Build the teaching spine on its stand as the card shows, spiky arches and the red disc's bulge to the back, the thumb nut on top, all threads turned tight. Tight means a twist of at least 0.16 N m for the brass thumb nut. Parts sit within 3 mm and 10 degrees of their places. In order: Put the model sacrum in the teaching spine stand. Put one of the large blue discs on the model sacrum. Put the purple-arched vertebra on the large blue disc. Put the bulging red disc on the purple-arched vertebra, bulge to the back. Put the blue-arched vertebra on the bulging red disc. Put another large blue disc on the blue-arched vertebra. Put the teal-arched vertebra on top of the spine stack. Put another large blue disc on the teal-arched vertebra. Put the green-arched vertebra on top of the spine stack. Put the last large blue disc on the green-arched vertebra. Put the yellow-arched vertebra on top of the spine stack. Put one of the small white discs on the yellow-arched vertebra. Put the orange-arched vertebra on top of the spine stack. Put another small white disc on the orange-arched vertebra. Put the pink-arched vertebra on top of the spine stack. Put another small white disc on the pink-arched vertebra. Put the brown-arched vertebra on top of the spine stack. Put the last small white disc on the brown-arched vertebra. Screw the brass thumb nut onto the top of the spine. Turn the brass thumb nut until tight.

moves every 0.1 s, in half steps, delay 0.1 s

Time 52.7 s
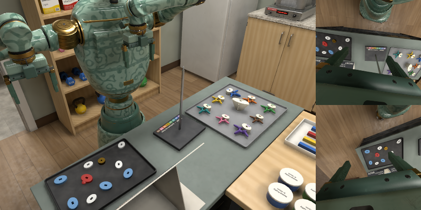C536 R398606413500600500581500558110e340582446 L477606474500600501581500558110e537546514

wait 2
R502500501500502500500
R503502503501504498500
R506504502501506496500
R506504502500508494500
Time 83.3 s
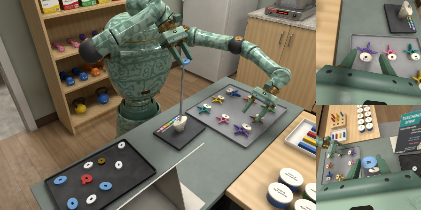C536 R523597457549573452430500428045e434585458 L599667458441573465449500586065e599614541

R496514507
R501516503
R501516503
R501516503
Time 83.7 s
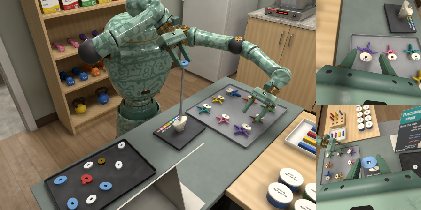C536 R523600457549573452430500428045e434586457 L599667458441573465449500586065e599614541

R499514502
R497512501
R497504501
hold
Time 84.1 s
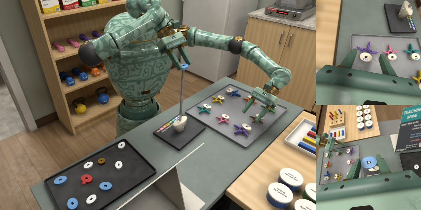C536 R523602457549573452430500428045e434588456 L599667458441573465449500586065e599614541

hold
R499510502 L496514498500504500500
R499526502 L493532496500508500500
R499550502e495520493 L489544494500508500500
R497570501e490528490 L488544496500508500500
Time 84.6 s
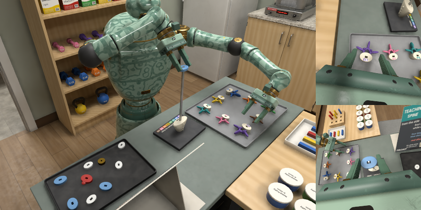C536 R523606457549573452430500428045e433590455 L598671458440573467453500588065e597617538

R499592502e488534489 L492542498
R499606502e488538489 L495538497501504498500
R499614502e490540490 L496530498
R497616501e493540492 L497522501500500500500
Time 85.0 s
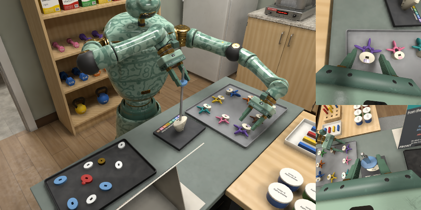C536 R523626457549573452430500429045e431598453 L597680457439573470456500590065e594622533

R497616501e497536494 L501512503
R499614502499500502500e503540495 L499506502500500500476
R499608502e506534497
R497598501e505534498 L500500500
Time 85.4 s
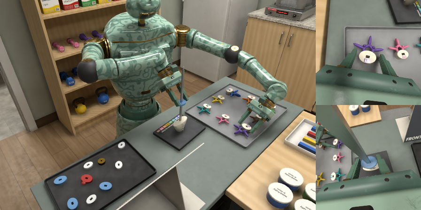C536 R523651457549573452430500429045e431606452 L597683457439573470456500590049e593623533

R497580501e507526499
R497562501e507516499
R497540501e504508500
R497522501 L500498500500500500490
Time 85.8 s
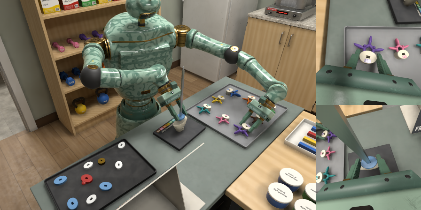C536 R523667457549573452430500428045e433610452 L597683457439573470456500590048e593624533

R497510501
R497508501
hold
hold
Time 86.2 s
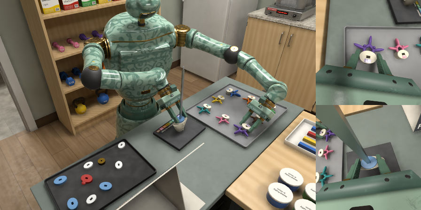C536 R523668458550572452430500428045e433611452 L597683457439573470456500590047e593624532

hold
hold
R497508501501500503518
hold
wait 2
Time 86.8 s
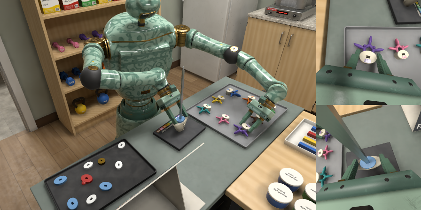C536 R523668457549572452430500428062e432611452 L597682457439573470456500590047e593624532

R496500507 L499490502
R489484517 L496472500498498499500
R476466523 L486452497499490497500
R464450524 L472436494501480498500
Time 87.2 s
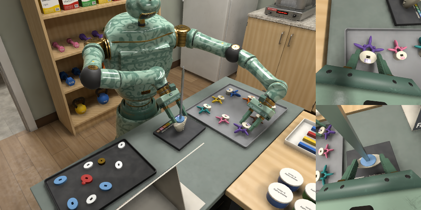C536 R521665460549573452430500428063e431608452 L596678456440574468453500588047e596620537

R451452514 L453426486501470498500
R439458494502498501500 L439420478501458498500
R425470471502496501497 L428414473500448500500
R411480450502494501500e378496507 L427406472497444501500
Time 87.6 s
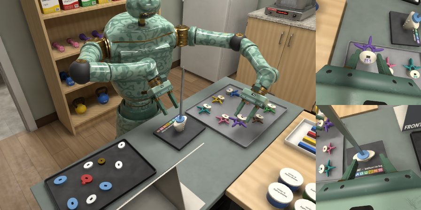C536 R508657459549574454431500427061e417603451 L584662452453575453430500571047e603609549

R405490437502492501500e361502518 L429400471497442501500e499426522
R399494430503490504500 L436396472498442504500e486412504
R399498430503490504500 L438394476498444504500
R400502428503488504500 L441394479499444502500
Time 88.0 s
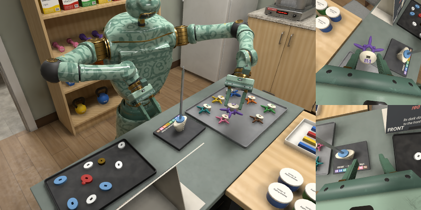C536 R488655444551575458437500423060e388604458 L570640446475574437407500537047e600592551

R400506425503488504500 L441394484499442502500
R400508425504488502500 L438392489499442502500
R401512426502488501500 L437396495497442501500
R403514427501486503500 L433400502497440501500e421416466
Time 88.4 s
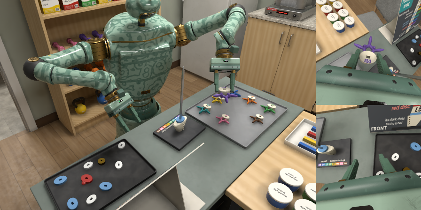C536 R467657429553577465444501417060e368609469 L557618444502573432400500497047e588571546

R402516424500486504500 L429408509499440502500e409424462
R404518425501486503500 L423418515500440500500e402434458
R407522424499488502500 L421428521500440500500e400448455
R408524423498488499500 L418440529501442503500e396458457
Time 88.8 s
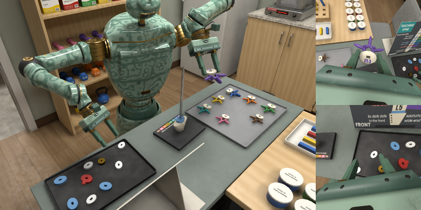C536 R447661412555578470453500412060e361611476 L542601447531572439411501455047e569557539

R411526425496486498500 L424456531501448503500e403472461
R415526426496484495500 L435470528502456501500e414480469
R426524435497484494500 L455482521502470501500
R439522444495484493500 L480492512502486501500
